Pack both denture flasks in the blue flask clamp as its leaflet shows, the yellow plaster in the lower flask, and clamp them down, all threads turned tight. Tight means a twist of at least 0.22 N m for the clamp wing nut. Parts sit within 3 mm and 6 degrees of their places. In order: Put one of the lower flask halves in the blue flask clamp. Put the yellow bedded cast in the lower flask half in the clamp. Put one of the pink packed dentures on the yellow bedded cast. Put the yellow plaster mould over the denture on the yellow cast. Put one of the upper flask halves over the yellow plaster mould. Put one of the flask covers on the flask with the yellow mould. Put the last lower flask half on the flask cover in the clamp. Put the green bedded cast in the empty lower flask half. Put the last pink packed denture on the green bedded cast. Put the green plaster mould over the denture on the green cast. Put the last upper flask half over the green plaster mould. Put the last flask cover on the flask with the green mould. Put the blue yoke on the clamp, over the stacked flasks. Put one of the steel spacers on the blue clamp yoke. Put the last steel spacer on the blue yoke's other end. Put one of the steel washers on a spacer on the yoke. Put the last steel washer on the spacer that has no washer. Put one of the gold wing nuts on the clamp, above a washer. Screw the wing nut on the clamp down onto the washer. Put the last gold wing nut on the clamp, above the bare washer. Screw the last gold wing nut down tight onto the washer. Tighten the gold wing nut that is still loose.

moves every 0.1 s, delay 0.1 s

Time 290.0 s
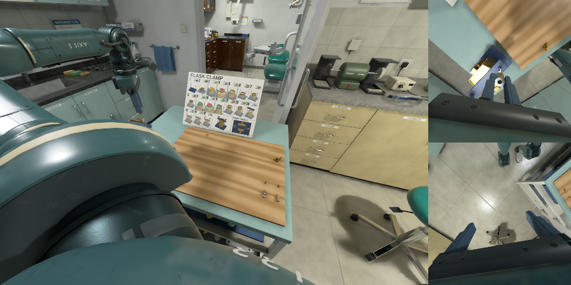C541 R607550236500600500439501579110e588486163 L432569379500600500525500403019e402514310 E550540

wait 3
L499502500
L499505499
L499506499
L500505500
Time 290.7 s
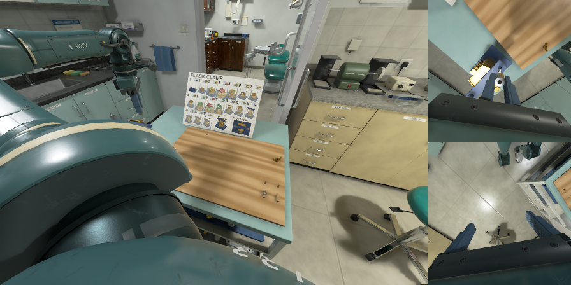C541 R607550236500600500439501579110e588486163 L432570379500600500525500403019e402514310 E550540

L500505501
L500506500
L500506500
L500505500
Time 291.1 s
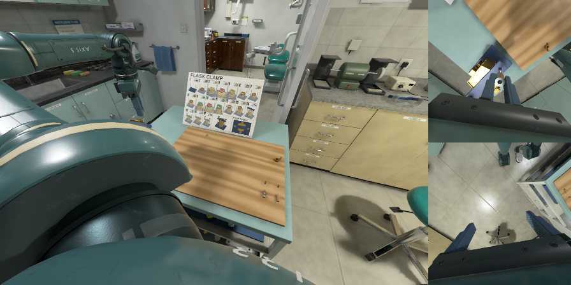C541 R607550236500600500439501579110e588486163 L432572379500600500525500403019e402514310 E550540

L500505500
L500506500
L500506500
L500506500
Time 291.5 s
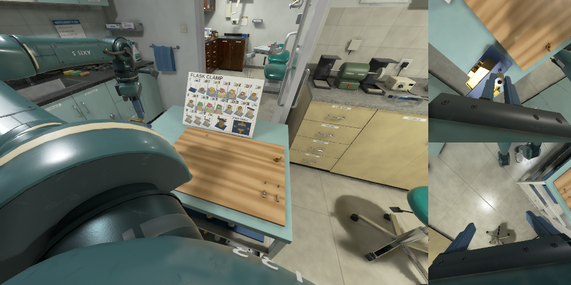C541 R607550236500600500439500579110e588486163 L432575379500600500525500403019e402515310 E550540

L500505500
L500505500
L500506500
L500506500
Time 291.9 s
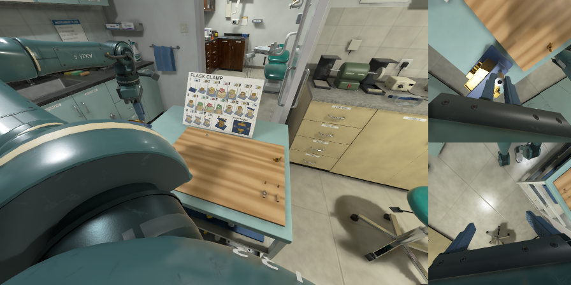C541 R607550236500600500439500579110e588486163 L432577379501600500525500403019e402515311 E550540

L500506500
L500505500
L500505500
L500506500
